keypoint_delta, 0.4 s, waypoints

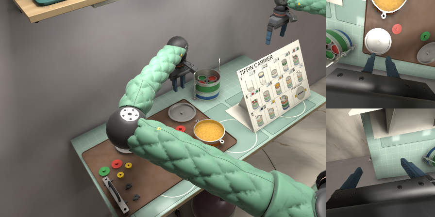R 528 706 1276, 0 100 0, -79 0 -62, 110. L 15 763 985, -1 100 0, -82 0 -57, 30. Base. Camera 946, -5 67 74, 100 8 0

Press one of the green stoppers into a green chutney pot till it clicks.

R500500500 L420553381500499498500500498 B500500500
